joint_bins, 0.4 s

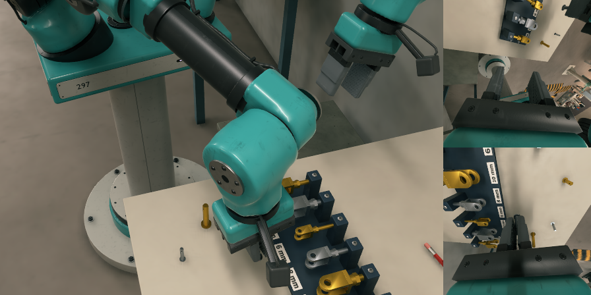R joints -17 66 51 -14 68 23, 807 -42 921, 1 11 -99, 0 -99 -11, 7. L joints -10 36 83 3 60 9, 675 167 1046, 2 -39 -92, 1 -92 39, 46. Camera 1130 -248 1497, -64 30 -71, 42 91 0

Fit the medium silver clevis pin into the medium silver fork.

138 108 141 187 116 93 1 140 144 108 192 132 89 126
